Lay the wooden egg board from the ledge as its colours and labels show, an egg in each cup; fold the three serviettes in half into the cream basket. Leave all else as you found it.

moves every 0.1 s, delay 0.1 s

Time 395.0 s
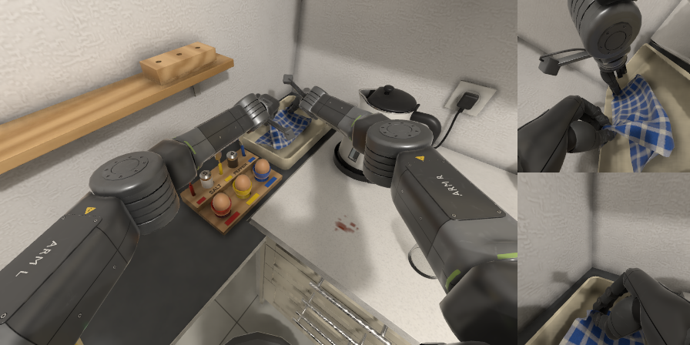C547 R534615439461580546553479582000t516532624i523545624m507545624r490543556l478542551e561565322 L509608406489588547451536421000t520455625i524442625m507456624r490457556l478458551e459564299 E489546

hold
hold
hold
R500498497
L499498497
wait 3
R500499496 L499500497
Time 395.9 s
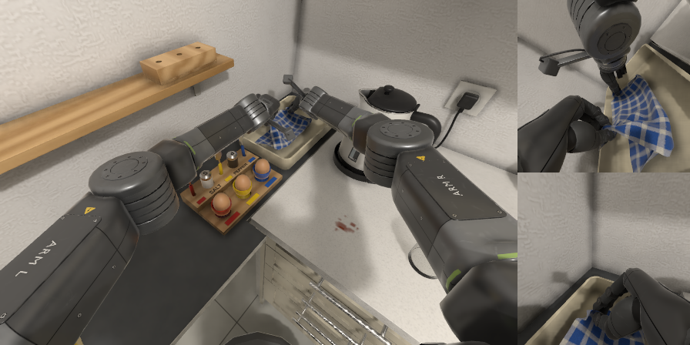C547 R534615439461580546553479582000t516532624i523545624m507545624r490543556l478542551e562565322 L509608406489588547451536421000t520455625i524442625m507456624r490457556l478458551e458564299 E489546

R501500495 L500501496
R503502495 L501502495
R503503494e504499499 L501502494e500499500
R502503494e504499500 L501502494e500499500
R501501495 L500501495
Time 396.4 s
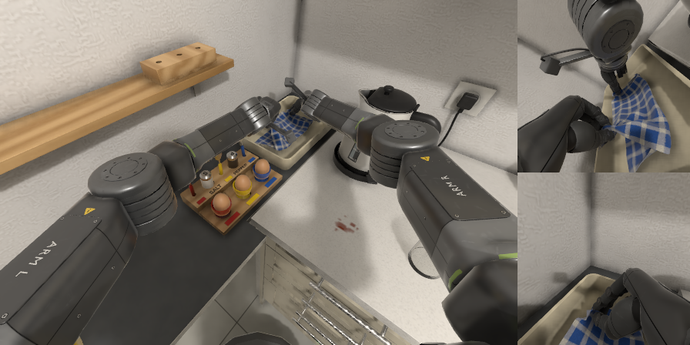C547 R536617438461580546553478582000t516532624i523545624m507545624r490543556l478542551e564565322 L509610405489588547451536421000t520455625i524442625m507456624r490457556l478458551e457565299 E489546

R501501496
hold
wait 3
Rt501516495i498495498m498496497l500500501 Lt497482493i498508497m498504497
Rt500507498i501509502m500506500r500500503l501498502 Lt496498498i499500499m500493500r500502504l500500502
Rt500497500i502518502m500520501r500496506l501497507 Lt495517500i500491500m500480502r500503508l501503505
